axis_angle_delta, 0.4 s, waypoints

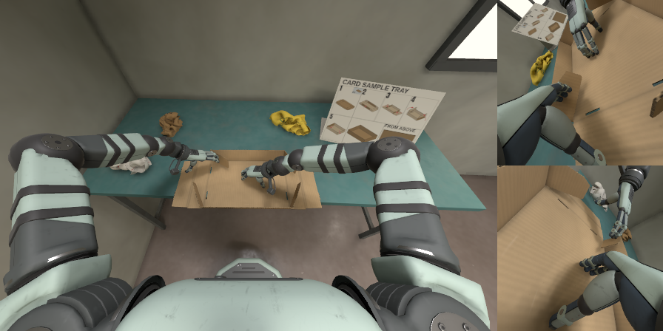R 492 -20 812, 2 2 -100, 42 91 3, 81, tips 12 -11 103, 18 88 105, 4 88 104, -11 90 102. L 551 205 842, 0 -1 -100, -41 91 -1, 81, tips 12 32 89, 18 -110 90, 3 -111 90, -11 -110 88. Base. Head 0 55. Camera 123 1 1466, 57 0 -82, 0 -100 0

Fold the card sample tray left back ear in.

right position: -0.4 -0.5 -1.5; rotation: -0.71 0.70 0.08 1.8; thumb: 0.0 0.2 0.1; index: 0.0 0.0 0.0; middle: 0.0 0.1 0.1; ring: 0.0 0.0 0.0
left position: -0.8 4.3 3.2; rotation: -0.66 -0.32 0.68 2.3; thumb: 0.0 0.0 0.0; index: 0.0 0.0 0.0; middle: 0.0 0.0 0.0; ring: 0.0 -0.1 -0.1
base: 0.0 0.0 0.0
